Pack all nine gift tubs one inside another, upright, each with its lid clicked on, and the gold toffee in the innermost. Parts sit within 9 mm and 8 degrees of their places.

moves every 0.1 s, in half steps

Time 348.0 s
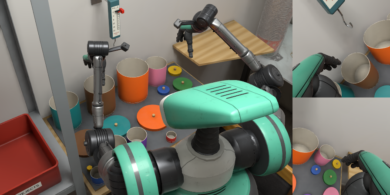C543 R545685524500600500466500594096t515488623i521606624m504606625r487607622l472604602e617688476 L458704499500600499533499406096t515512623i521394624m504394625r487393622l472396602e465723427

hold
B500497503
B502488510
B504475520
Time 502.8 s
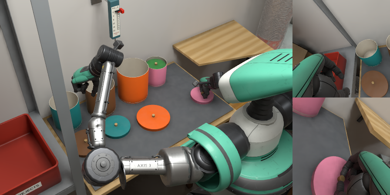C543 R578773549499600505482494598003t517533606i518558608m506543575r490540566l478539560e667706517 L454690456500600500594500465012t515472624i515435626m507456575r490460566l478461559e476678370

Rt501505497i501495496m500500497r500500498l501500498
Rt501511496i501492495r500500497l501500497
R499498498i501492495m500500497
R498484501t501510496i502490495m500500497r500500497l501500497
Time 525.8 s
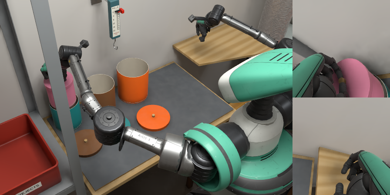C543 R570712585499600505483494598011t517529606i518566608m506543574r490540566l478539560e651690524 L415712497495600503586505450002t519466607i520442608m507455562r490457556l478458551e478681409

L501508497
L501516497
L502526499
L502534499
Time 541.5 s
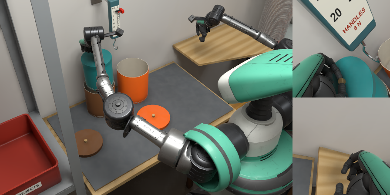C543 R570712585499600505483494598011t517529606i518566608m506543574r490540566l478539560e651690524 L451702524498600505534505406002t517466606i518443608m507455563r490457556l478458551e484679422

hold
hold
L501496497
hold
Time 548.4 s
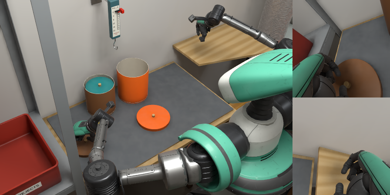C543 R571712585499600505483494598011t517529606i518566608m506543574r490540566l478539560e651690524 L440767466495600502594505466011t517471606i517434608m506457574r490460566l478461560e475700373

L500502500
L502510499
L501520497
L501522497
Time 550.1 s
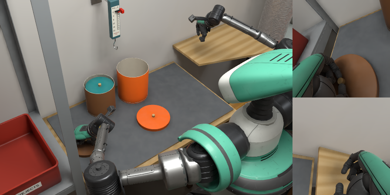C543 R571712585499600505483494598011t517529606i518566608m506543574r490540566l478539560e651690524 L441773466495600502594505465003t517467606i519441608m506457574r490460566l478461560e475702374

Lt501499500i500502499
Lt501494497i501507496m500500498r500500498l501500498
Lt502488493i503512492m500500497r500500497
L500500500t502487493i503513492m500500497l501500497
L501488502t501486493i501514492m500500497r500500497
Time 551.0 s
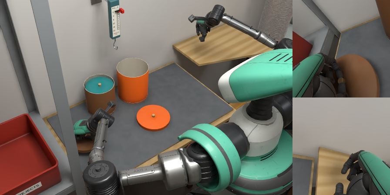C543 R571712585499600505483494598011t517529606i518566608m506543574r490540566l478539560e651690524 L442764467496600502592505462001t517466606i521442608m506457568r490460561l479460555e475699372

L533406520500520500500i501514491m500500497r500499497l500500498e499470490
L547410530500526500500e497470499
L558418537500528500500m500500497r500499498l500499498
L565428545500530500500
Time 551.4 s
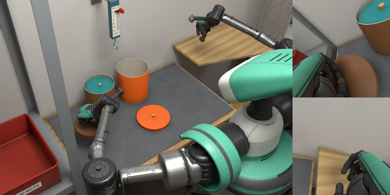C543 R571712585499600505483494598011t517529606i518566608m506543574r490540566l478539560e651690524 L451745472495600503584505446002t517466606i518442608m506457565r490459558l479460553e474694372

L569436550500532500500m500499498r500499498
L566446560500532500500
L561450570500532500500m500498499l500499499
L543456585499532498500r499499499
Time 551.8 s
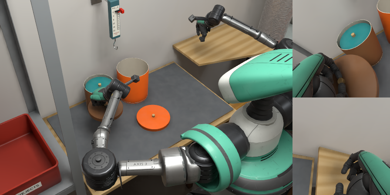C543 R571712585499600506483494598011t517529606i518566608m506543574r490540566l478539560e651690524 L464733484496600504570506429002t517466606i518442608m506455563r490458556l478459552e473692380

L523462594500532500500
L496470597502532499500e503488582
L473478597502530499500e508488578
L452484593502528499500
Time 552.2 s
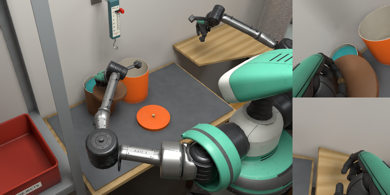C543 R571712585499600506483494598011t517529606i518566608m506543574r490540566l478539560e651690524 L465727504498600504552504414003t517466606i518442608m506455562r490457556l478459551e474690397

L442492588503524501500
L441506578503520501500
L443518567503516501500
L458526544503512501500
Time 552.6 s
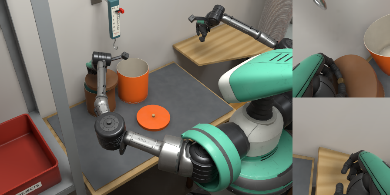C543 R571712585499600506483494598011t517529606i518566608m506543574r490540566l478539560e651690524 L454727521499600504537504407003t517466606i518442608m506455562r490457556l478459551e479691414

L476530521
L489522506501502504500
hold
L497500499
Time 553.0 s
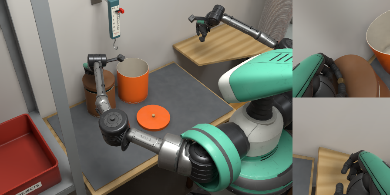C543 R571712585499600506483494598011t517529606i518566608m506543574r490540566l478539560e651690524 L451732524498600504534505406003t517466606i518442608m506455562r490457556l478459551e481693418

hold
L500502500
L501508497
L501514496
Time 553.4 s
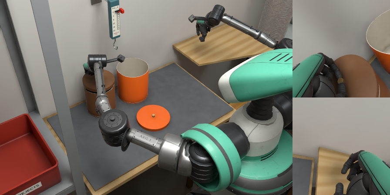C543 R571712585499600505483494598011t517529606i518566608m506543574r490540566l478539560e651690524 L451732524498600505534505406003t517466606i518442608m506455562r490457556l478459551e481693418

L501518496
L501518497
L500520500
L500520500
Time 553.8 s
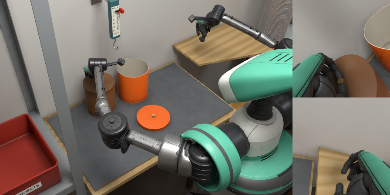C543 R571712585499600505483494598011t517529606i518566608m506543574r490540566l478539560e651690524 L451736524498600505534505406003t517466606i518442608m506455562r490457556l478459551e481695417

L500520500
L499518498
L499522498
L499530498499500498500e499506498
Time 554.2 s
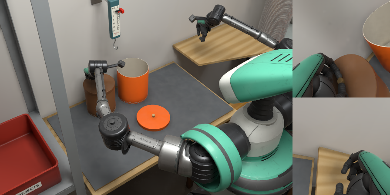C543 R571712585499600506483494598011t517529606i518566608m506543574r490540566l478539560e651690524 L451738524497600506534506406003t517466606i518442608m506455562r490457556l478459551e481696417

L500536500e500506500
L500540500
L498540501
L498540501
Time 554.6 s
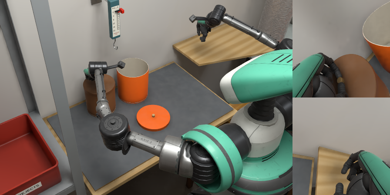C543 R571712584498600506483494598011t517529606i518566608m506543574r490540566l478539560e651690524 L451739524498600507534507406003t517465605i518441607m506455562r490457556l478459551e481696417

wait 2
L498532501
L498522501
L498512501
L498502501
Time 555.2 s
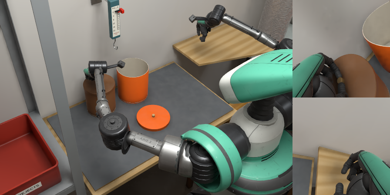C543 R571712585499600506483494598011t517529606i518566608m506543574r490540566l478539560e651690524 L451738524498600506534506406003t517466605i518441607m506455562r490457556l478459551e480696417

L500492500498502501500
L501480497500504500500
L506468487500506500500
L513456476502508499500
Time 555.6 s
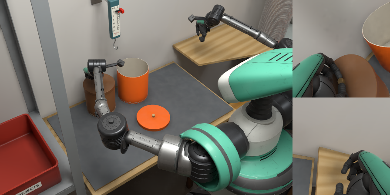C543 R570712585499600505483495598011t517529606i518566608m506543574r490540566l478539560e651690524 L451736523499600505532505405003t517466606i518442608m506455562r490457556l478459551e480695415

L523450464500508500500
L533444456500506500500
L544436450500504500500
L550434448e484476444
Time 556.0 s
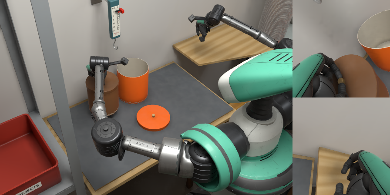C543 R570712585499600505483494598011t517529606i518566608m506543574r490540566l478539560e651690524 L457726514498600505528505404003t517466606i518442608m506455562r490457556l478459551e476692406

L556432448e488472447
L562434453e492472458
L565436462499498498500e496474470
L564436471
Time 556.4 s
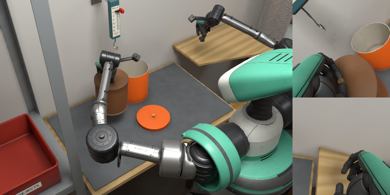C543 R570712585499600505483494598011t517529606i518566608m506543574r490540566l478539560e651690524 L469714505498600506528506404003t517466606i518442608m506455562r490457556l478459551e474687396

L563442480497496499500
L564446488497496499500
L563446499499494498500
L561448506500494500500
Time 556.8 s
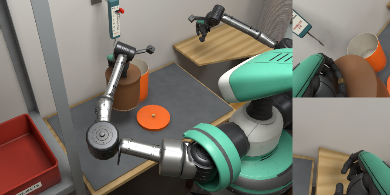C543 R570712585499600505483494598011t517529606i518566608m506543574r490540566l478539560e651690524 L482703502498600505531505405003t517466606i518443608m506455562r490457556l478459551e475682397

L563454516500494500500
L562458525500494500500
L559460534500492500500
L553462543500492500500e524466557
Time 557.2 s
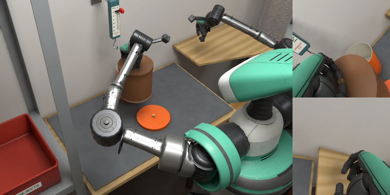C543 R570712585499600505483494598011t517529606i518566608m506543574r490540566l478539560e651690524 L494695507498600505536506407003t517466606i518443608m506455562r490457556l478459551e477677406

L548468551500492500500
L539472556500492500500
L531476563500490500500
L524482568500488500500
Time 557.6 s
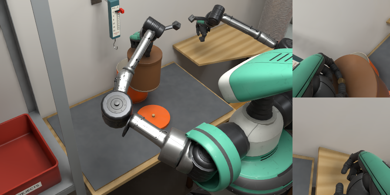C543 R571712585499600506483494598011t517529606i518566608m506543574r490540566l478539560e651690524 L503690519498600504542505409003t517466606i518443608m506455562r490457556l478459551e484672420

L514486569500490500500
L506488570503490501500
L495492570503488501500
L487496566503488501500
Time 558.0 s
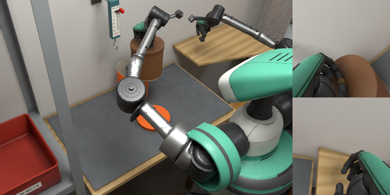C543 R571712585499600505483494598011t517529606i518566608m506543574r490540566l478539560e651690524 L504688534498600504549504413003t517466606i518443608m506455562r490457556l478459551e495669433

L476500559503490501500
L467502552503490501500
L458504543501488502500
L451506534501488502500
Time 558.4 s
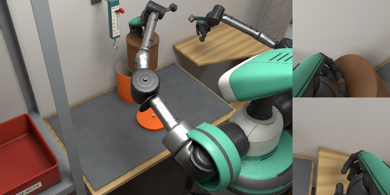C543 R571712585499600505483494598011t517529606i518566608m506543574r490540566l478539560e651690524 L498690545498600504556504417003t517466606i518443608m506455562r490457556l478459551e505669442

L452506527503488501500
L459506521503488501500
L468506511501490502500t502485491
L477506502501492502500
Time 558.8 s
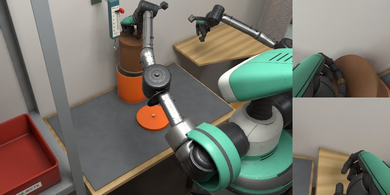C543 R570712585499600505483494598011t517529606i518566608m506543574r490540566l478539560e651690524 L490692550498600503562504422003t517466606i518443608m506455562r490457556l478459551e514670448

R501498497
hold
L499494496501498502500
L499494498
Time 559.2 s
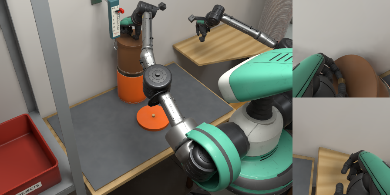C543 R570712585499600505483494598011t517529606i518566608m506543574r490540566l478539560e651690524 L488693550497600504564505423002t517466606i518442608m506455562r490457556l478459551e514670448

hold
hold
hold
hold
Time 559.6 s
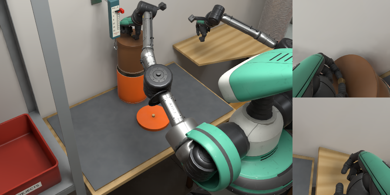C543 R570712585499600505483494598011t517529606i518566608m506543574r490540566l478539560e651690524 L488693550496600504564505423002t517466606i518442608m506455562r490457556l478459551e514670448

L502494495
hold
hold
hold
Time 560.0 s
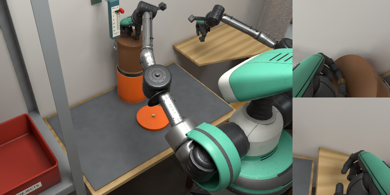C543 R570712585499600505483494598011t517529606i518566608m506543574r490540566l478539560e651690524 L488693550496600504564505424002t517466606i518442608m506455562r490457556l478459551e514670448

L501494497
hold
hold
hold
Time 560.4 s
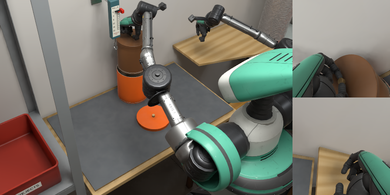C543 R570712585499600505483494598011t517529606i518566608m506543574r490540566l478539560e651690524 L488693550496600504564505423002t517466606i518442608m506455562r490457556l478459551e514670448

L502504495
L502516495
L502522495
L501524497e483508489
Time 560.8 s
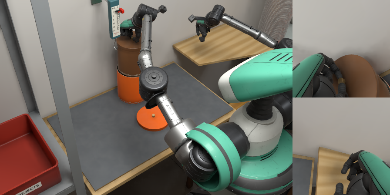C543 R570712585499600505483494598011t517529606i518566608m506543574r490540566l478539560e651690524 L489696550496600504564505424002t517466606i518442609m506455562r490457556l478459551e510672446

L501538497e480512490
L501552497499500498500
L503568497
L501576497
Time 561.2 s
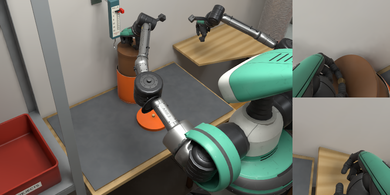C543 R571712585499600505483494598011t517529606i518566608m506543574r490540566l478539560e651690524 L489707550497600504564505424002t517466606i518442609m506455562r490457556l478459551e506677445

L501582497
L501578497
L503568497
L501556497e492522494
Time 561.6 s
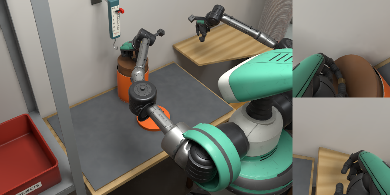C543 R570712585499600505483494598011t517529606i518566608m506543574r490540566l478539560e651690524 L489725550497600504564505424002t517466606i518442609m506455562r490457556l478459551e502685443

L501544497e495516498
L501532497e497514497
L504526499e499512498
L504524501e503512501
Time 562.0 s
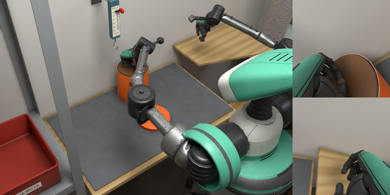C543 R570712585499600505483494598011t517529606i518566608m506543574r490540566l478539560e651690524 L489733550497600504564505424002t517466606i518442609m506455562r490457556l478459551e501688443

L504520501e503510501
L502516499t501489494i502511494e501506502
L502506499t501496498i501504498
Lt500501500i500499500
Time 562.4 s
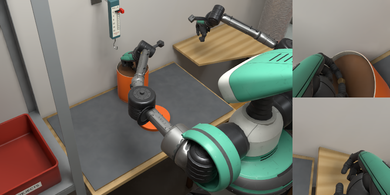C543 R570712585499600505483494598011t517529606i518566608m506543574r490540566l478539560e651690524 L489737550497600504564505424003t517466606i518442609m506455562r490457556l478459551e502690443

Lt500502500
Lt500502500i500498500
Lt500503500i500498499
Lt500506501i499493500m500501502r500501501l500501501
Li499493500m500502506r501503503l500501504
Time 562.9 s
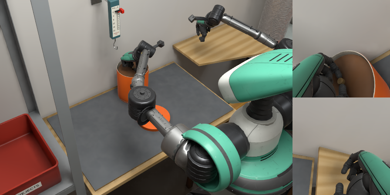C543 R571712585499600505483494598011t517529606i518566608m506543574r490540566l478539560e651690524 L489737550497600504564505424008t517470606i518438608m506455563r490458556l478459551e502690443

Li499495500m500502507r500502506l500501503
Lt500503500i500499499m500501507l501501505
Lm500500506r500500503l501501504
L500492500r500500502l501501504
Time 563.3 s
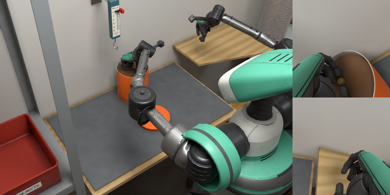C543 R571712585499600505483494598011t517529606i518566608m506543574r490540566l478539560e651690524 L489737550497600504564505424013t517473606i517434608m506457571r490460562l478460557e502690443

L500482500r500500502
L500472500t500499500m500500501r500500502
L499472498t500498500m500500501r500500502l500500501
L499480498t500498500r500500502
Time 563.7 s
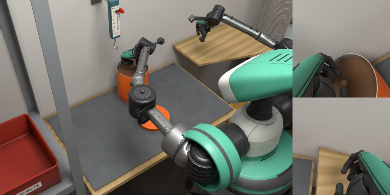C543 R571712585499600505483494598011t517529606i518566608m506543574r490540566l478539560e651690524 L489733550497600504564505424013t517473606i517434608m506457574r490460564l479461559e502688443

Lr500500502
Lt500499500
hold
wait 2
L501500502
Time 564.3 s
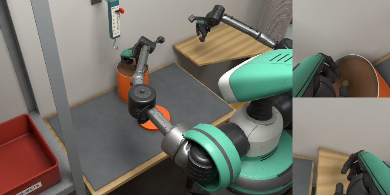C543 R571712585499600505483494598011t517529606i518566608m506543574r490540566l478539560e651690524 L489732550497600504564505424012t517472607i518434608m506457574r490460566l478461559e502688443

hold
hold
hold
L499484498
L505468496
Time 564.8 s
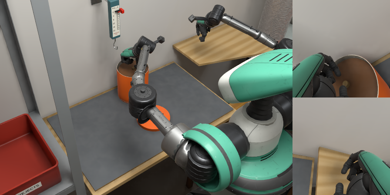C543 R571712585499600505483494598011t517529606i518566608m506543574r490540566l478539560e651690524 L489731550497600504564505424012t517472607i518434608m506457574r490460566l478461559e502688444

L532466482
L562476465500498500500
L581484446500496500500e466484470
L587488433500494500500e467484467
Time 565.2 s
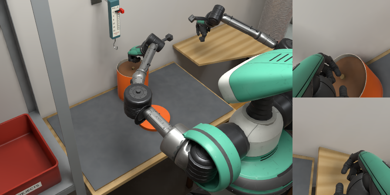C543 R571712585499600505483494598011t517529606i518566608m506543574r490540566l478539560e651690524 L500725544496600505565506425012t517472607i518434608m506457574r490460566l478461559e497684439

L577496418497492499500e466486463
L563502408497492499500e464488460
L541526401497492499500
L525546402497492499500
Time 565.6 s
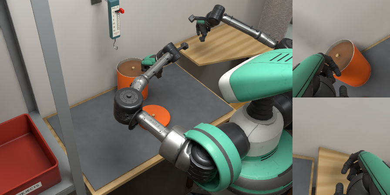C543 R571712585499600505483494598011t517529606i518566608m506543574r490540566l478539560e651690524 L513726526496600505569507428012t517472607i518434608m506457574r490460566l478461559e489683431

L510570414497492499500
L502586429497492499500
L500600447497492499500e482538474
L501604461497492499500e493542487
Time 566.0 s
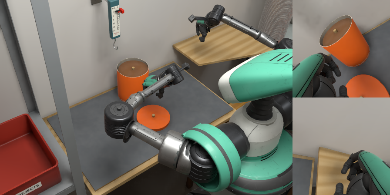C543 R570712585499600505483494598011t517529606i518566608m506543574r490540566l478539560e651690524 L514743511496600504574506433012t517472607i518434608m506457574r490460566l478461559e483690423

L502604476497494499500e498540494
L501596485499496498500
L501578491500496500500
L501554496
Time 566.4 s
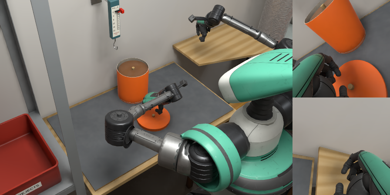C543 R571712585499600505483494598011t517529606i518566608m506543574r490540566l478539560e651690524 L514763507496600503576505435012t517472607i518434608m506457574r490460566l478461559e484698422

L500528500
L500508500
hold
hold
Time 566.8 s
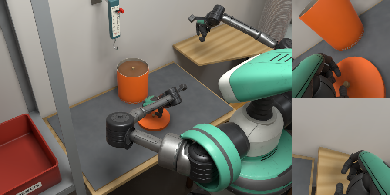C543 R571712585499600505483494598011t517529606i518566608m506543574r490540566l478539560e651690524 L514767507496600503576505436012t517472607i518434608m506457574r490460566l478461559e484700423

L499510498
L499520496
L499524498
L499522498
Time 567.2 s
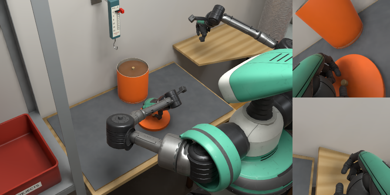C543 R571712585499600505483494598011t517529606i518566608m506543574r490540566l478539560e651690524 L514771507496600503576505436012t517472607i518434608m506457574r490460566l478461559e485702422

L502518499
L502512499
L500506500
hold
Lt500498500i500503500
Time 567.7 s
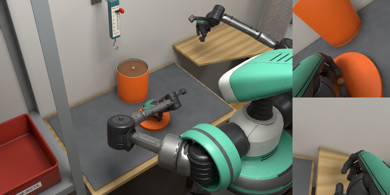C543 R571712585499600505483494598011t517529606i518566608m506543574r490540566l478539560e651690524 L514773507496600503576505436012t517472606i518434608m506457574r490460566l478461559e485703423

Lt500495500i500505500
hold
Li501505500
Li501505500
